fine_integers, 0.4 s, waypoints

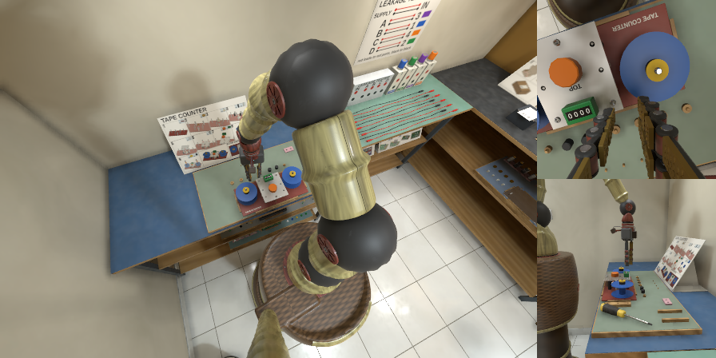R 472 1 944, 0 1 -100, 36 93 1, 28. Camera 34 161 1728, 43 -23 -87, -47 -88 0
47201,55,94373,-5759,-30879,-86,2754

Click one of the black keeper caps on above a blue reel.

51505,-8688,91731,-11945,-29091,-45,2754
